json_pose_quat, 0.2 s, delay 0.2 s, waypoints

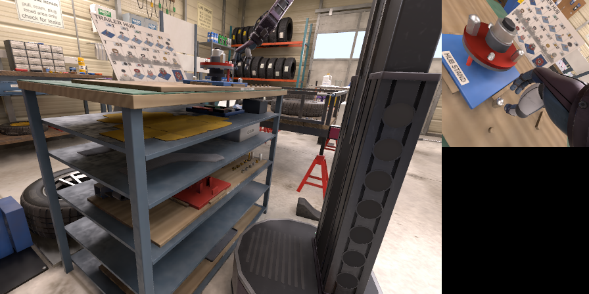R 359 -277 953, 0 0 -100, 100 10 0, 29, tips 12 18 104, 20 60 105, 5 61 105, -9 34 56, -18 33 50. Base. Camera 131 707 891, 28 -91 -30, -95 -31 5
{"arm": {"position": [0.359, -0.277, 0.953], "rotation": [0.002, 0.671, 0.741, 0.000], "gripper": 0.029, "thumb": [0.012, 0.018, 0.104], "index": [0.020, 0.060, 0.105], "middle": [0.005, 0.061, 0.105], "ring": [-0.009, 0.034, 0.056], "little": [-0.018, 0.033, 0.050]}, "base": [0.000, 0.000, 0.000]}

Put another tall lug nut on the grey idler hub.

{"arm": {"position": [0.360, -0.276, 0.943], "rotation": [0.003, 0.675, 0.738, -0.001], "gripper": 0.028, "middle": [0.006, 0.060, 0.105]}}
